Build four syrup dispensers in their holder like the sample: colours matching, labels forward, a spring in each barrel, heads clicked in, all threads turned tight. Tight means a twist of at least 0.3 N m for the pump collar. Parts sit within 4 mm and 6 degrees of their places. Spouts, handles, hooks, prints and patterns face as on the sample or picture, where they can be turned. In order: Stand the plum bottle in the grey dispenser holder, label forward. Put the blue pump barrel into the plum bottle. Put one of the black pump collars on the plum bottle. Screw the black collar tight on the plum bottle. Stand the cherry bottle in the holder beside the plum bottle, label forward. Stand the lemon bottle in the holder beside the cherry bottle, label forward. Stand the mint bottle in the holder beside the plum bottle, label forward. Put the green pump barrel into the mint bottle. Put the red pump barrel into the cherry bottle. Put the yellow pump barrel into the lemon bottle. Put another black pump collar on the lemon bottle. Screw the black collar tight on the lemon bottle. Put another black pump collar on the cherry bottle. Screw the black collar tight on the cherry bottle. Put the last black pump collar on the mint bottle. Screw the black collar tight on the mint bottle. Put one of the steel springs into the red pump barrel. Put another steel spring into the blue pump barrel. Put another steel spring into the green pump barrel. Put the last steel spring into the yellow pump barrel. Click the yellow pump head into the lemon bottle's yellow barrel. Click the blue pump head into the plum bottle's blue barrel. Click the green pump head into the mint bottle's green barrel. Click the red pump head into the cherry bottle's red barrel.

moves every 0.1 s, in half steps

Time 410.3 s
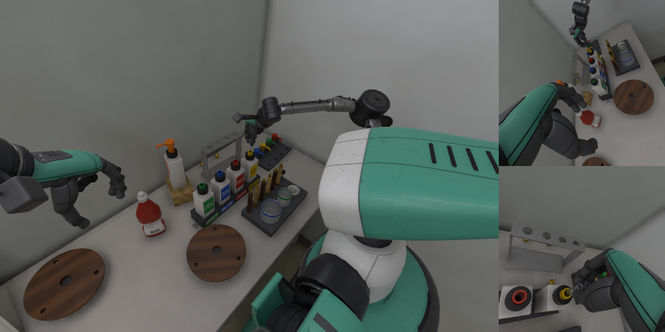C544 R509642429499600500469500595003t515538624i524558625m506555626r490541559l478540553e603594419 L439590310500600501463501407053t516487625i524419626m507419626r490460566l479461560e465593237

hold
R502506500502500500500
R504514499504500501500
R504518499
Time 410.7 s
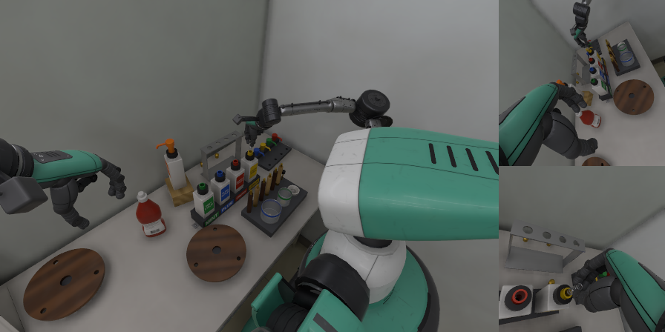C544 R510643429499600501469498595003t515538624i524558625m506555626r490541559l478540553e603595419 L439590310500600501463501407053t516487625i524419626m507419626r490460566l479461560e465593237

R502518500
R500520500
R500524500
R500524500
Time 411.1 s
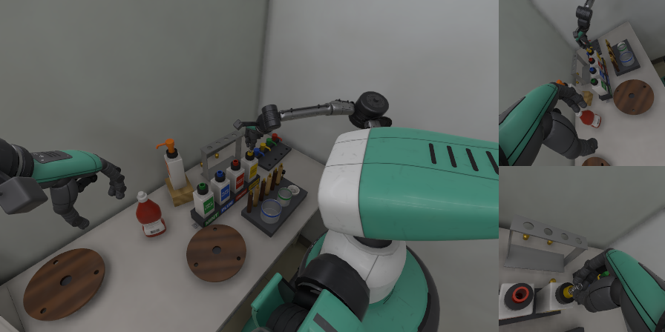C544 R510647429499600502469498595003t515538624i524558625m506555626r490541559l478540553e603597420 L439590309500600501463501407053t516487625i524419626m507419626r490460566l479461560e465593237

R500522500
R500514500
hold
hold
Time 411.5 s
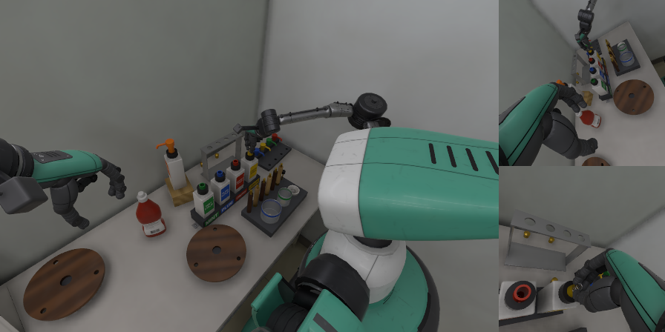C544 R510651430498600502469498595003t515538624i524558625m506555626r490541559l478540553e603598420 L439590310500600501463501407053t516487625i524419626m507419626r490460566l479461560e465593237

Rt500504499i499496499
Rt500501500i500499500m500499500
Rt500499500i500501500m500501500
Rt500499500m500502500
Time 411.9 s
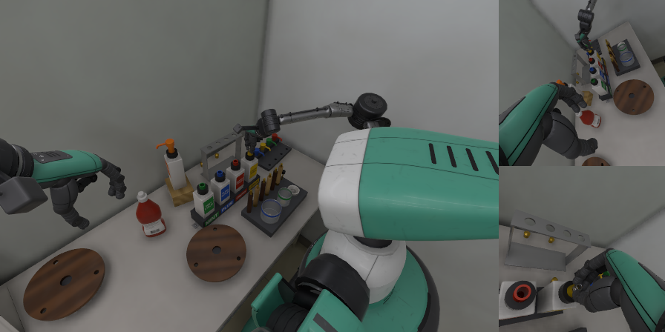C544 R510651430498600502469498595005t514537625i524558626m506555626r490541559l478540553e603598420 L439590310500600501463501407053t516487625i524419626m507419626r490460566l479461560e465593237

Rt500498500i500502500m500503500
Rt500498500i500503500m500503500
Rt500495500i500506500m500506500r500500501l500500501
Rt500490500i500510500m500511500r500499504l500500502
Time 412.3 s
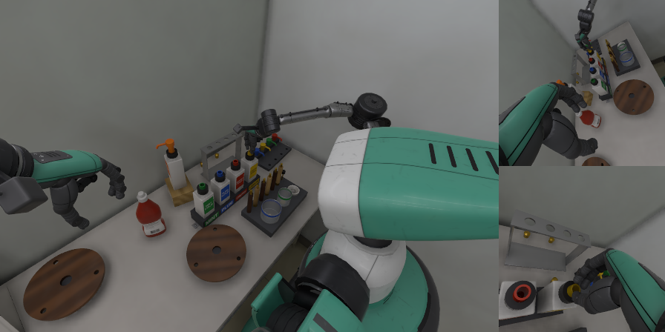C544 R510651430498600502469498595012t514534625i524562626m506560626r490541559l478540553e603598420 L439590310500600501463501407053t516487625i524419626m507419626r490460566l479461560e465593237

Rt501485500i500514500m500515500r500499505
Rt501487500m500512500r500499505l500500502
Rr500500502
Ri500501500r500500502l500500502
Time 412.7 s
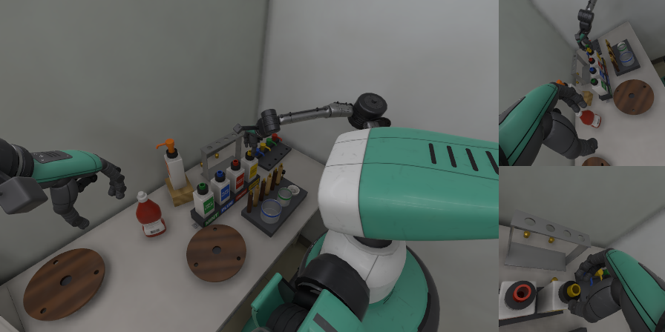C544 R510651429498600502469498595041t515519625i524575626m506575626r490540564l478540556e603598420 L439590310500600501463501407053t516487625i524419626m507419626r490460566l479461560e465593237

hold
Rl500500502
hold
Rl501500501
R502496500
R500484500l501499501
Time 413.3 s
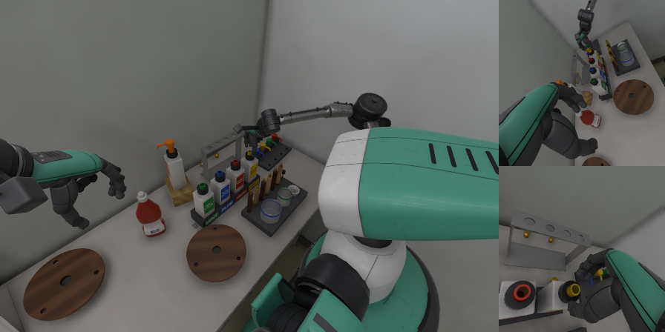C544 R510651429499600502469498595042t515518625i524575626m506575626r490540566l479540558e603598420 L439590310500600501463501407053t516487625i524419626m507419626r490460566l479461560e465593237

R501470504500498500500e503486495
R506464521500486500500
R515466544500470500500
R524484567498454498500
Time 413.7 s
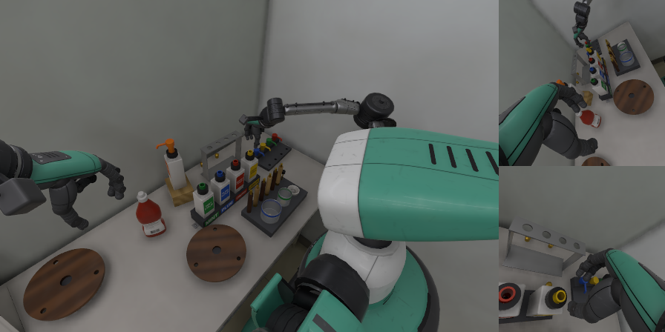C544 R512644436499600501455498589042t515518625i524575626m506575626r490540566l479539559e608597419 L439590309500600501463501407053t516487625i524419626m507419626r490460566l479461560e465593237

R530504584500442500500
R533524591500436500500
R534534593500434500500
R532538594500434500500e524530499
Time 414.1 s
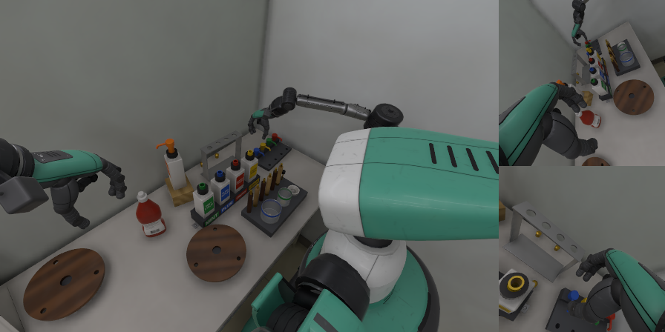C544 R519649455500600500420500560042t515518625i524575626m506575626r490540566l479539559e620606419 L440590310500600501463501407053t516487625i524419626m507419626r490460566l479461560e465593237

R531540592500436500500e507520503
R530548588500440500500
R527556582500442502500
R525568572502448502500
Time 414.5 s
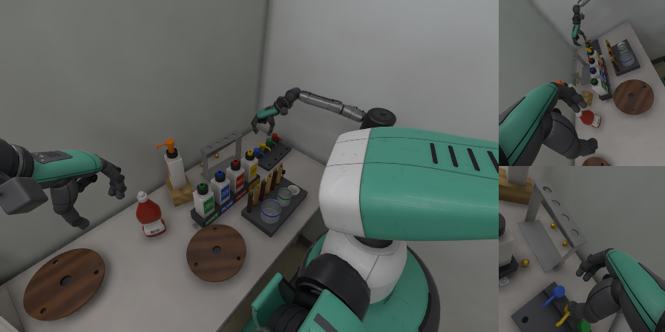C544 R524658471500600499403500526042t515518625i524575626m506575626r490540566l479539559e618611421 L440590309500600501463501407053t516487625i524419626m507419626r490460566l479461560e465593237

R521576563502454500500
R519578553502462500500
R515574544502468500500
R512560528502480500500
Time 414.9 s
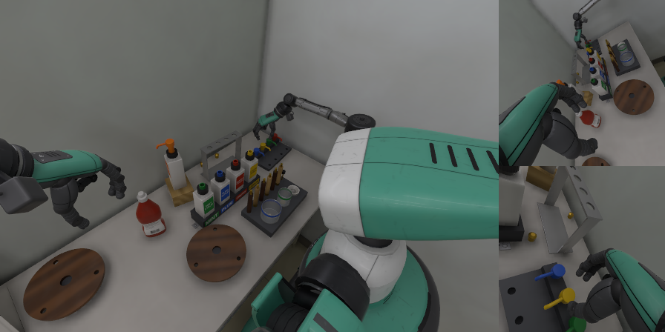C544 R528676483500600500400500495042t515518625i524575626m506575626r490540566l479539559e605619423 L439590310500600501463501407053t516487625i524419626m507419626r490460566l479461560e465593237

R505542513
R503520504500498500500
hold
hold
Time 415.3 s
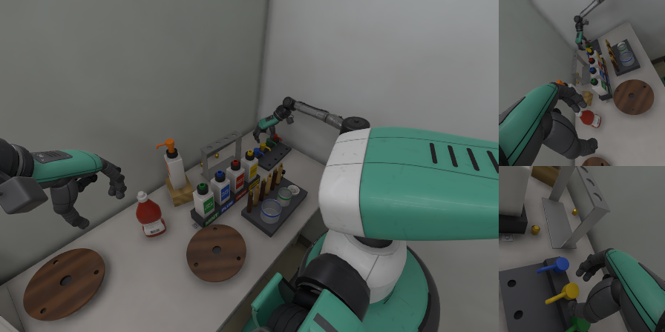C544 R529680484500600500400500493042t515518625i524575626m506575626r490540566l479539559e602622423 L439590309500600501463501407053t516487625i524419626m507419626r490460566l479461560e465593237

R500498500502500500500
hold
hold
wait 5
R500506500
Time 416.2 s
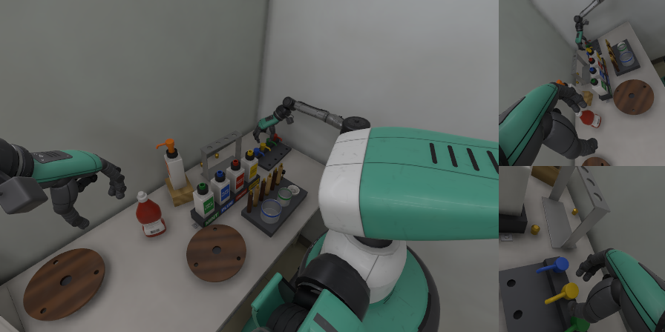C544 R529680484500600501400500493042t515518625i524575626m506575626r490540566l479539559e602621423 L439590310500600501463501407053t516487625i524419626m507419626r490460566l479461560e465593237

R498516500500500502500
R498526500e494506501
R498532500
R498528500500502500500
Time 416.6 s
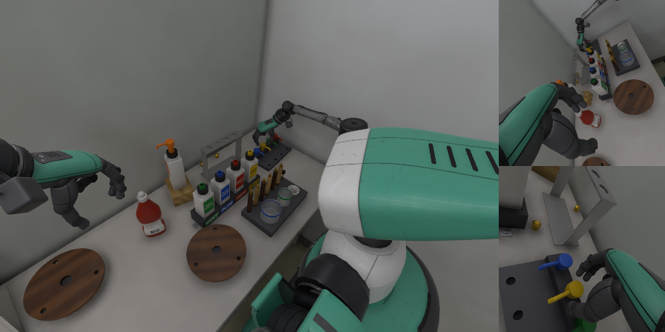C544 R528686484500600500400500493042t515518625i524575626m506575626r490540566l479539559e601623423 L439590310500600501463501407053t516487625i524419626m507419626r490460566l479461560e465594237

R500522498
R500510500
hold
R500500500
hold
Rt500504500i500496500m500497500
